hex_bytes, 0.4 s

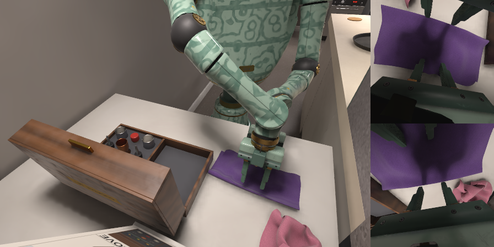R 174 533 363, -13 95 -28, 89 -2 -46, 45. L 218 567 455, -24 86 -45, -89 0 46, 38. Base. Camera 584, -3 64 77, 100 5 0

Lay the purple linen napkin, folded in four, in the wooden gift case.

8008008008008008009818088018047FF7F2800B36800800800
